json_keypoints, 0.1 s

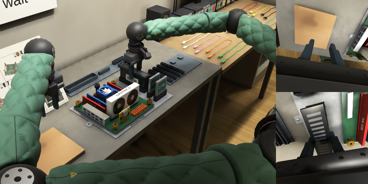R 777 -165 65, 0 0 -100, 6 100 0, 40. L 757 337 175, 0 -1 -100, -6 -100 1, 42. Camera 50 830 823, 47 -67 -57, -80 -60 3
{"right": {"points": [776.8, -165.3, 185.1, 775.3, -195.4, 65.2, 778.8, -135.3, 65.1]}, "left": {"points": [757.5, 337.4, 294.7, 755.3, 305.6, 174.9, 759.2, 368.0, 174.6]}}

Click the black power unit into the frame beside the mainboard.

{"right": {"points": [776.4, -165.5, 171.9, 775.0, -190.7, 52.0, 777.9, -140.7, 51.9]}, "left": {"points": [758.2, 337.1, 294.9, 755.9, 305.3, 175.1, 759.8, 367.7, 174.7]}}
